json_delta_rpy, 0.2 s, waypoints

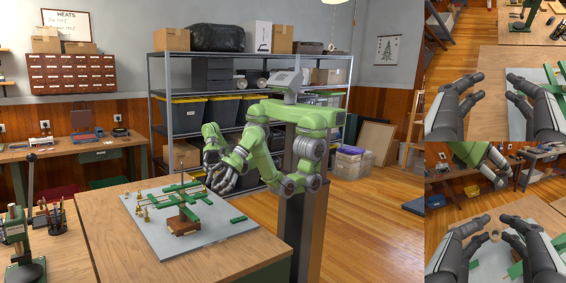R 505 54 295, 33 77 -55, 92 -40 0, 14, tips 19 -15 147, 18 15 147, -18 17 147, -18 -17 147. L 601 219 303, 71 1 -70, 1 -100 0, 38, tips 18 27 147, 18 -27 147, -18 -26 147, -18 27 146. Base. Camera 1112 1104 749, -48 -84 -25, -87 49 0

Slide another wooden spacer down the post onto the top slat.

{"right": {"position": {"x": 73.4, "y": -41.2, "z": 59.0}, "rotation": {"roll": 0.0, "pitch": -0.2, "yaw": -0.6}, "thumb": {"thumb_x": 0.0, "thumb_y": -0.2, "thumb_z": 0.1}, "index": {"index_x": 0.0, "index_y": 0.1, "index_z": 0.3}, "middle": {"middle_x": 0.0, "middle_y": -9.0, "middle_z": -3.0}, "ring": {"ring_x": 0.0, "ring_y": 10.0, "ring_z": -4.0}}, "left": {"position": {"x": 0.0, "y": -0.1, "z": 0.0}, "rotation": {"roll": -0.1, "pitch": -0.1, "yaw": 0.0}, "thumb": {"thumb_x": 0.0, "thumb_y": -0.2, "thumb_z": 0.6}, "index": {"index_x": 0.0, "index_y": -0.1, "index_z": 0.0}, "middle": {"middle_x": 0.0, "middle_y": 0.3, "middle_z": 0.4}, "ring": {"ring_x": 0.0, "ring_y": 0.1, "ring_z": 0.0}}, "base": {"forward": 0.1, "left": -0.2, "turn_left": 0.0}}
